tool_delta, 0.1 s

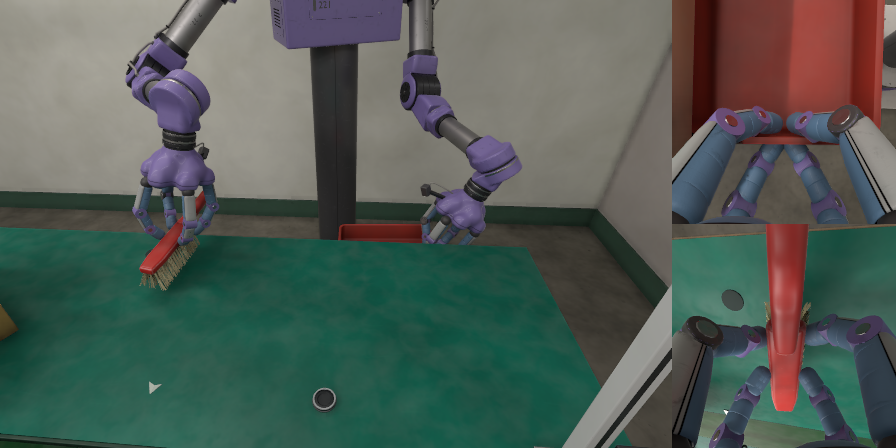R -344 456 647, -21 96 -18, 61 -2 -80, 50, tips 0 -33 178, 38 1 178, 1 37 178, -34 -1 178. L 242 616 770, -42 91 1, -62 -29 73, 12, tips 0 17 178, 16 0 178, -2 -14 177, -14 -2 178. Camera 1301, -1 57 82, 100 2 0

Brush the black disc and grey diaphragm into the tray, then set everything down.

R496466501508497524485t500513495i481497492m498481492r517503492 L500500500500500500489t500498499i493498496m501504498r503500499
